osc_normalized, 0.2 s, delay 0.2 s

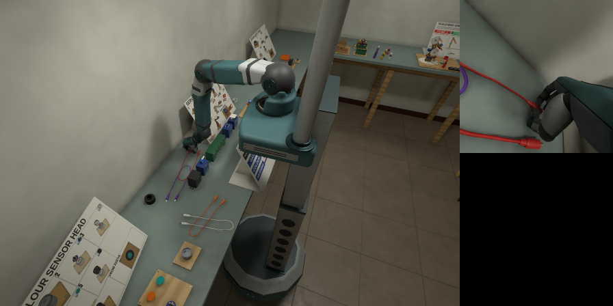R 536 -149 -4, -1 -11 -99, 98 -18 1, 0, tips 18 38 104, 19 57 107, 6 44 68. Base. Camera -53 797 1043, 24 -68 -70, -94 -34 0

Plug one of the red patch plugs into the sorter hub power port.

[-0.008, 0.034, 0.112, 0.055, 0.021, -0.056, 1.00, 0.000, 0.000, 0.000, 0.000, 0.000, 0.000, 0.000, 0.000, -0.006, 0.000, 0.000, 0.000]
